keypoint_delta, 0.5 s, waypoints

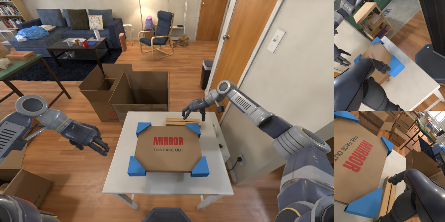R 154 537 463, -1 100 -1, -98 -1 18, 91, tips 15 -7 124, 23 98 127, 6 100 125, -10 40 66, -22 39 60. L -299 470 237, 0 100 0, -98 0 17, 92, tips 15 6 125, 23 -100 126, 7 -101 125, -10 -40 66, -21 -39 59. Base. Head 0 46. Camera 708, 0 72 70, 100 0 0

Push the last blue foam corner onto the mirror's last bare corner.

R547443447495501501504501499t500500500i500504498m500500500l500500500 L500500500504500499496500500t500500500i500500500m500500500r500500500l501500500 B500500500
